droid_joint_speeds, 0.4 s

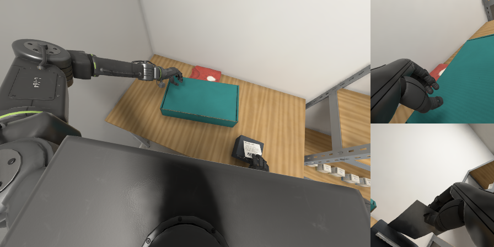R joints -54 24 -13 109 45 63 -32, 250 -274 931, 90 -20 -39, 38 -8 92, 0, tips 13 37 103, 19 43 105, 4 46 105, -10 40 101, -23 41 91. L joints 84 44 -120 87 30 1 70, 581 132 961, 12 -34 -93, -78 55 -30, 13, tips 13 -26 105, 18 -52 106, 3 -52 105, -11 -53 102, -23 -55 91. Torso joints 844. Base. Camera 110 11 1491, 40 7 -91, 18 -98 0

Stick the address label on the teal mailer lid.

[-0.09, 0.01, 0.05, 0.20, 0.05, -0.09, -0.08, 1.00, 0.000, 0.000, 0.000, 0.000, 0.000, 0.000, 0.000, 0.000, 0.000, 0.000, 0.000, 0.000, 0.000, 0.000, 0.000, 0.00, 0.00, 0.00, 0.00, 0.00, 0.00, 0.00, 0.84, 0.000, 0.000, 0.000, 0.000, 0.000, 0.000, 0.000, 0.000, 0.000, 0.000, 0.000, 0.000, 0.000, 0.000, 0.000, 0.000, 0.000, 0.000, 0.000]
